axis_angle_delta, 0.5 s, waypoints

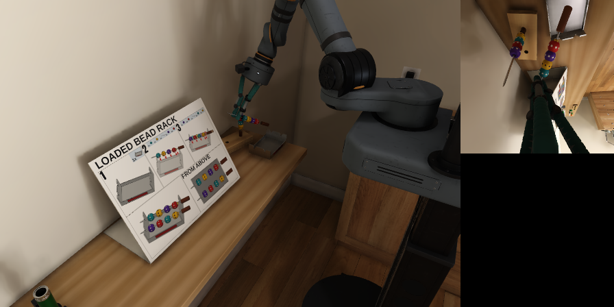R 573 -32 160, 25 39 -88, -85 -35 -40, 6. Base. Camera 17 854 724, 45 -68 -57, -84 -54 -2

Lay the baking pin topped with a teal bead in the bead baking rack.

position: -5.8 0.7 -6.2; rotation: -0.65 0.22 0.73 34.3; gripper: 0.0
base: 0.0 0.0 0.0
